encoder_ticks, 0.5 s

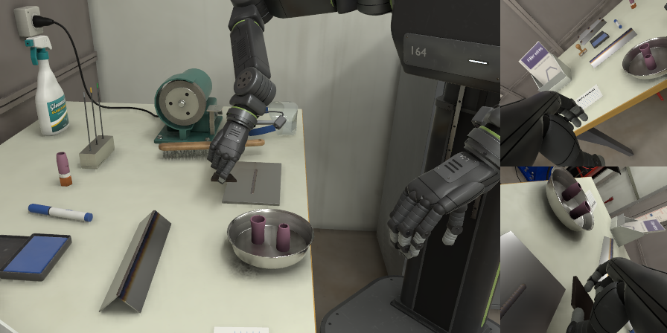R joints 71 73 -109 122 -162 39 -138, 444 -277 46, 20 -27 -94, 79 62 -1, 15, tips 14 20 91, 14 58 92, 5 38 53, -9 36 47, -18 35 43. L joints 92 64 -106 120 62 -44 35, 488 192 161, 0 0 -100, -85 53 0, 49, tips 13 -8 105, 18 -70 105, 3 -70 105, -10 -71 102, -23 -73 92. Torso joints 671. Camera 955 409 479, -59 -69 -43, -76 65 1
2857,2877,805,3434,208,2492,475,15,14,20,91,14,58,92,5,38,53,-9,36,47,-18,35,43,3090,2777,841,3412,2753,1543,2451,49,13,-8,105,18,-70,105,3,-70,105,-10,-71,102,-23,-73,92,671

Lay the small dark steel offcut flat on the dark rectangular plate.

2353,2828,1285,3419,170,2524,342,0,16,37,84,17,43,84,5,38,53,-9,35,47,-18,34,43,3089,2777,841,3412,2751,1544,2452,49,13,-8,105,18,-71,105,3,-70,105,-10,-71,102,-23,-73,92,671
